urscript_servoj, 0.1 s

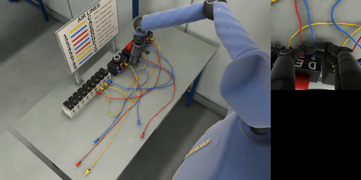R joints 84 47 -112 77 -57 -4 22, 865 -473 889, 12 -4 -99, -16 99 -6, 0, tips 0 -12 158, 15 7 158, -15 10 161. Torso joints 900. Base. Camera 125 410 2230, 36 -42 -83, -76 -65 0
servoj([1.4584, 0.8173, -1.9631, 1.3427, -1.0035, -0.0731, 0.3843])
rq_move(255)
set_thumb([0.000, -0.012, 0.158])
set_index([0.015, 0.007, 0.158])
set_middle([-0.015, 0.010, 0.161])
set_torso([0.900])
set_base([0.000, 0.000, 0.0000])

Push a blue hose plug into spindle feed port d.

servoj([1.4586, 0.8097, -1.9615, 1.3300, -1.0055, -0.0681, 0.3808])
set_thumb([0.000, -0.007, 0.155])
set_index([0.015, 0.004, 0.157])
set_middle([-0.015, 0.004, 0.157])
set_base([0.000, 0.000, 0.0001])
